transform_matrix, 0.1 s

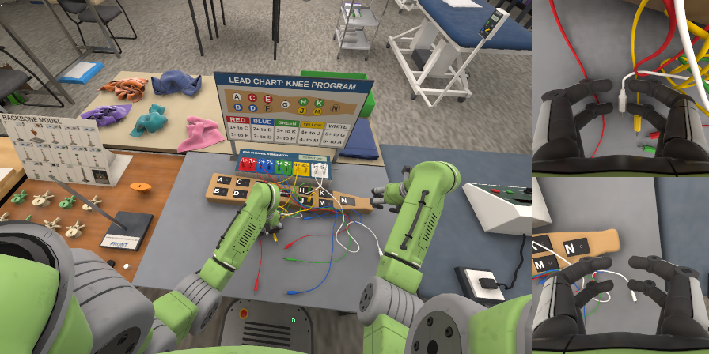R 489 -361 895, 25 -5 -97, -18 -98 0, 20, tips 19 -17 131, 18 18 131, -18 18 131, -18 -18 130. L 407 44 758, 1 0 -100, 31 -95 1, 19, tips 19 17 130, 18 -18 130, -18 -18 130, -18 17 131. Base. Camera 103 7 1543, 57 6 -82, 11 -99 0
right matrix: 0.950 -0.181 0.253 0.489 -0.175 -0.983 -0.048 -0.361 0.258 0.001 -0.966 0.895; gripper: 0.020; thumb: 0.019 -0.017 0.131; index: 0.018 0.018 0.131; middle: -0.018 0.018 0.131; ring: -0.018 -0.018 0.130
left matrix: 0.952 0.306 0.007 0.407 0.307 -0.952 -0.005 0.044 0.005 0.006 -1.000 0.758; gripper: 0.019; thumb: 0.019 0.017 0.130; index: 0.018 -0.018 0.130; middle: -0.018 -0.018 0.130; ring: -0.018 0.017 0.131
base: 0.000 0.000 0.000

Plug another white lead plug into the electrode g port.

right matrix: 0.950 -0.181 0.253 0.490 -0.175 -0.983 -0.048 -0.361 0.257 0.002 -0.966 0.895; gripper: 0.019
left matrix: 0.951 0.308 0.001 0.408 0.308 -0.951 -0.001 0.044 0.001 0.001 -1.000 0.756; gripper: 0.017; thumb: 0.019 0.016 0.131; index: 0.018 -0.016 0.130; middle: -0.018 -0.016 0.130; ring: -0.018 0.014 0.131
